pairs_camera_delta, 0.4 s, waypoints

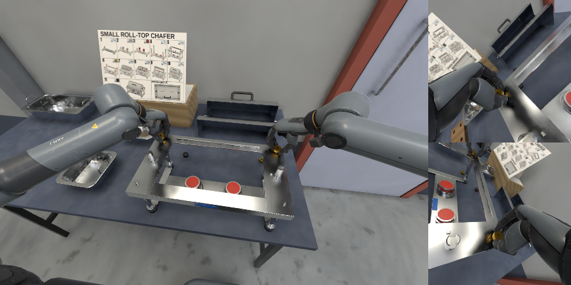R 213 17 559, 0 69 72, -64 -55 53, 16, tips 15 31 122, 25 65 124, 6 63 123, -13 40 64. L -189 -22 604, -1 71 71, -34 66 -67, 14, tips 20 -34 122, 25 -62 123, 6 -66 124, -13 -41 63. Base. Camera 603, 0 -70 -71

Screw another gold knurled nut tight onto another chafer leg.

R: position x=-3 y=-2 z=+2 rotation rx=+0.0 ry=+32.2 rz=+33.5 grip=-15 thumb thumb_x=+4 thumb_y=+17 thumb_z=-5 index index_x=-1 index_y=-10 index_z=-3 middle middle_x=+0 middle_y=-7 middle_z=-2 ring ring_x=+0 ring_y=+0 ring_z=-5 | L: position x=-4 y=+3 z=+5 rotation rx=-0.9 ry=+32.5 rz=+33.5 grip=-14 thumb thumb_x=-3 thumb_y=-14 thumb_z=-5 index index_x=+0 index_y=+5 index_z=-1 middle middle_x=+0 middle_y=+8 middle_z=-2 ring ring_x=+0 ring_y=+0 ring_z=-4 | base forward=+1 left=+0 turn_left=+0.0
